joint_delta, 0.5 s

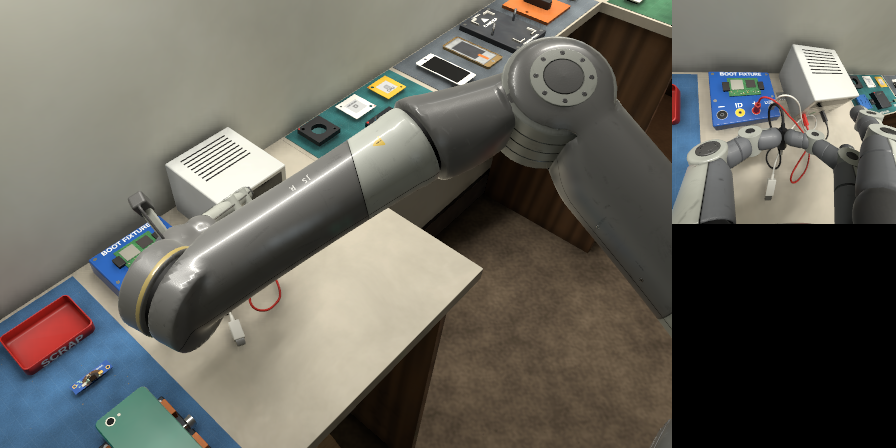R joints 24 69 76 99 100 -113 37, 740 103 114, 60 -47 -65, -36 -88 30, 2, tips 0 -15 158, 30 95 176, 0 10 161, -30 94 176. Torso joints 675. Camera 251 394 754, 43 -52 -74, -77 -64 0

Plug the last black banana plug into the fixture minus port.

R287565336300394403834498t500505497i500500500m500491495r500500500
